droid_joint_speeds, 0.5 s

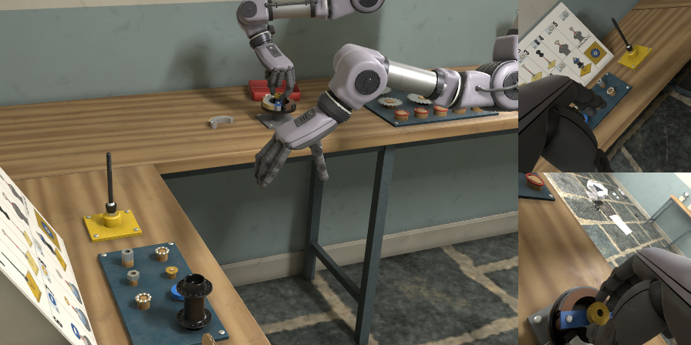R joints 41 8 42 32 -110 -135, 498 -298 868, 0 0 -100, -67 74 0, 25, tips 16 27 124, 22 68 126, 5 66 126, -12 43 56, -28 40 51. L joints 22 22 83 23 -68 -3, 593 425 960, 0 0 -100, -100 0 0, 96, tips 15 12 123, 26 -105 124, 5 -106 125, -16 -106 122, -40 -102 103. Torso joints 570. Base. Camera 836 1590 1524, -14 -89 -43, -99 13 5

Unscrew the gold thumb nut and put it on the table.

[-0.75, 0.27, 1.18, 0.60, 0.79, 1.97, 0.64, -0.001, -0.006, 0.000, 0.000, 0.005, -0.002, 0.000, 0.010, 0.000, 0.000, -0.005, 0.019, 0.000, -0.005, 0.014, 0.00, 0.00, 0.00, 0.00, 0.00, 0.00, 0.00, 0.000, 0.000, 0.000, 0.000, 0.000, 0.000, 0.000, 0.000, 0.000, 0.000, 0.000, 0.000, 0.000, 0.000, 0.000, 0.000, 0.000, 0.000, 0.000]
